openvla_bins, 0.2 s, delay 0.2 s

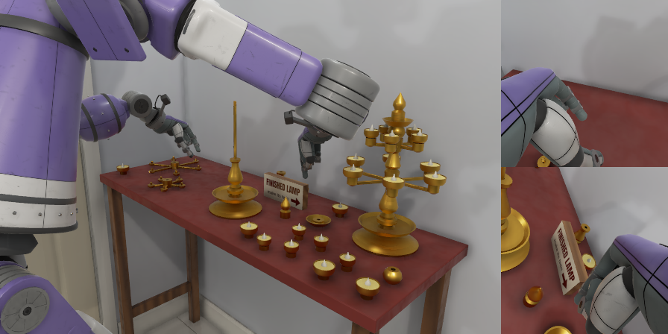R 139 17 1025, 0 96 29, -7 -29 96, 0, tips 21 44 80, 18 48 125, 6 44 74, -10 40 66. L -174 -50 1264, 54 83 12, -24 29 -93, 28, tips 15 -17 125, 15 -76 125, 6 -44 75, -10 -40 66. Base. Camera 431, 1 -96 -29

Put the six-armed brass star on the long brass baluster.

128 128 128 128 128 128 0 128 128 128 128 128 128 128 128 128 128 128 128 114 128 146 128 99 123 73 128 128 128 128 128 128 128 128 128 128 128 128 128 128 128
